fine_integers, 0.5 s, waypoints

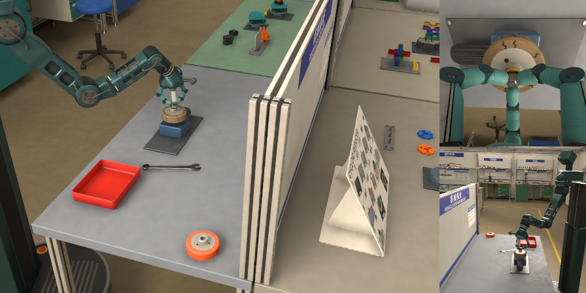R 547 271 128, 5 3 -100, -74 -67 -6, 14, tips 0 -16 136, 13 7 137, -13 8 137. Base. Camera 714 -1416 1059, 1 83 -55, 100 0 2
54675,27059,12843,-28239,12596,-566,1395,0,-1577,13648,1286,743,13674,-1317,760,13666,0,0,0

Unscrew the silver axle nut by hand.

54677,27059,12780,-30827,3683,-723,0,0,-1111,13300,686,343,13174,-817,460,13166,13,0,1
